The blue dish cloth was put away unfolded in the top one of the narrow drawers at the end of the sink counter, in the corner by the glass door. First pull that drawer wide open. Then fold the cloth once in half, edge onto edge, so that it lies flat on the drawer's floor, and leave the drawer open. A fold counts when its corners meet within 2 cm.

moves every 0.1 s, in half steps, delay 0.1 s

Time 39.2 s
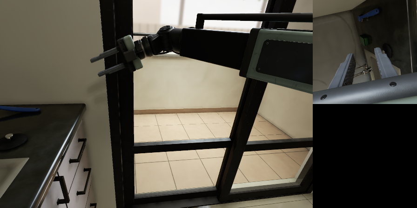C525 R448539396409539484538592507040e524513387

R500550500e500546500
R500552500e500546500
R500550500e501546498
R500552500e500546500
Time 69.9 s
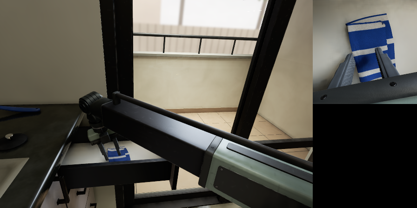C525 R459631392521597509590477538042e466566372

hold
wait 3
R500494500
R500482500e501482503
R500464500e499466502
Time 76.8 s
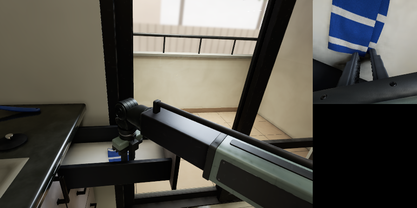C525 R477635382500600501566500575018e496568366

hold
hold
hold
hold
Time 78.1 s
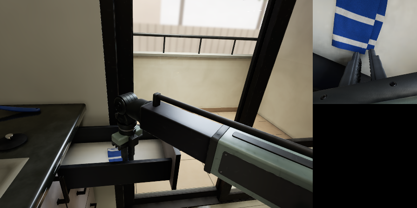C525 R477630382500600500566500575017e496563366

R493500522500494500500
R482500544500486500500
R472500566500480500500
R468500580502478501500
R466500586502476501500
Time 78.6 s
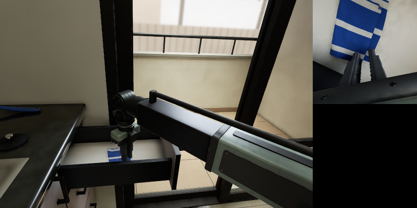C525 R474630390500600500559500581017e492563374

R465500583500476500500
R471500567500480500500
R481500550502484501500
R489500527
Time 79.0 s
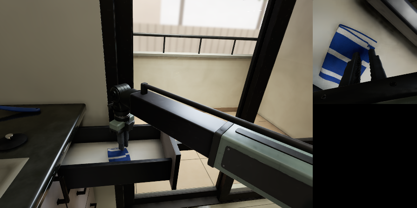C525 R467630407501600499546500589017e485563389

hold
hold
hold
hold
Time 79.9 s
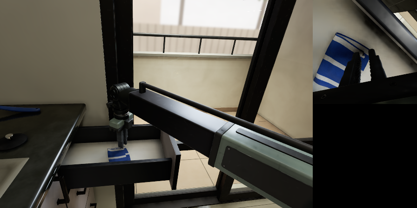C525 R466631410500600500542500591017e484564392

R500510500
R500508500
R500508500
R500506500
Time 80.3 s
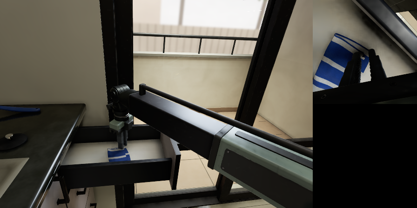C525 R466633410500600500542500591017e484566392

R500506500
R500504500
hold
hold
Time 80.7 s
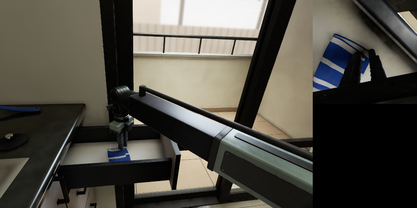C525 R466634410500600500542500591017e484567392

R502500504
R504500508
R506500509
R505500511
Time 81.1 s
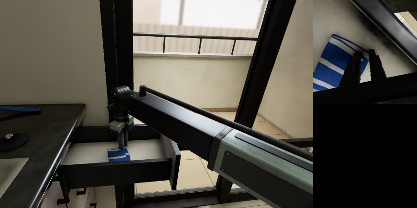C525 R466634411500600500542500591017e484567393

R505500511
R505500511
hold
R502500504
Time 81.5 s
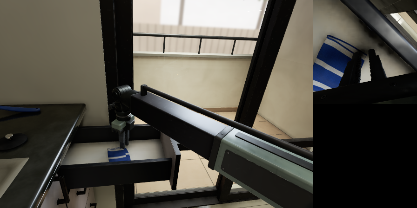C525 R467634413500600500542500591017e485567395

hold
R500500500
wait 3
R498500499
hold
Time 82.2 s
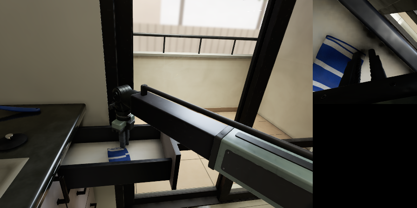C525 R467634413500600500542500591017e485567395

hold
hold
R500496500
R500484500e499484502
R500466500e499468502
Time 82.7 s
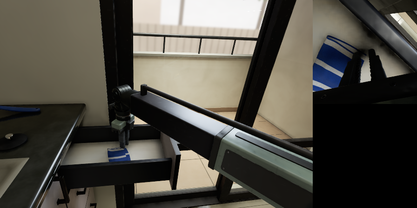C525 R467633413500600500542500591017e485567395

R500450500e499456502
R500442500e499452502
R500440500e500454500
R500442500e500454500
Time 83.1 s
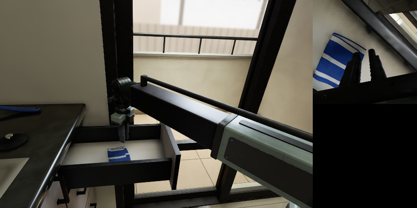C525 R467624413500600500542500591017e485558395

R500442500e500454500
R502450501e500454500
R502466501e500468500
R500486500
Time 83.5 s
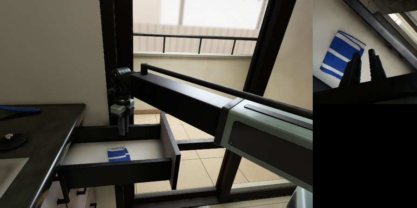C525 R467614413500600500542500591017e485549395

hold
hold
hold
hold
R506500495495506504500
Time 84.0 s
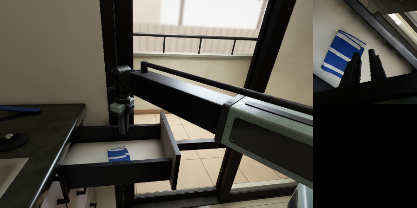C525 R467614413500600500542500591017e485547395

R512500489493514507500
R518498484488520511500
R520496477485524514540
R520492477484526516540
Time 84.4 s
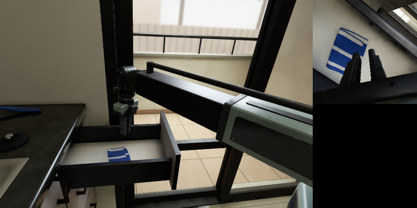C525 R470614410494600494551508586017e490547396

R523490477484526516540
R520490477484526516540
R522488479483526515523
R522486479483526515500
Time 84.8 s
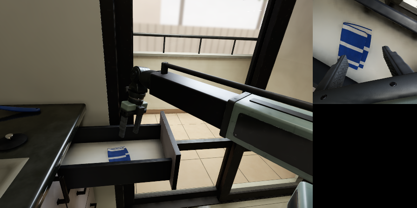C525 R474612406480597486565523573080e502547396

R522482479484526516500
R522480479484526516500
R522480479484526516500
R521480480484526516500
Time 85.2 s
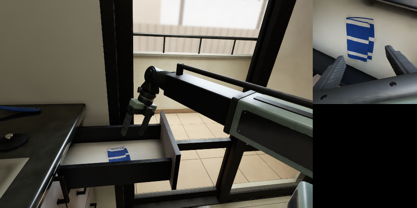C525 R479608401466592480573539556080e515547394

R519478479484526516500
R517480485487522513500
R512486489489514509500
R506492495494508505500
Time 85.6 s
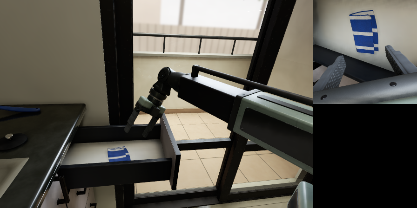C525 R482604397454586478577551538080e527547391

hold
hold
hold
hold
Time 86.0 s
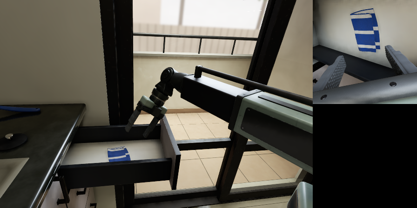C525 R483604397452585478577553536080e529547391

hold
hold
hold
hold
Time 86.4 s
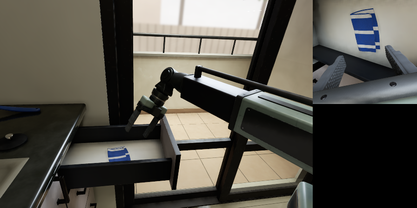C525 R483604397452585478577553536080e529547391

hold
hold
hold
hold
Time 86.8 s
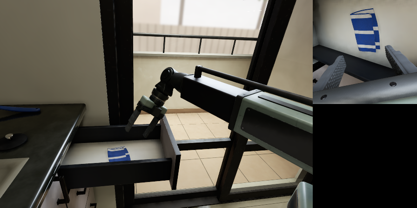C525 R483604397452585478577553536080e529547391

done
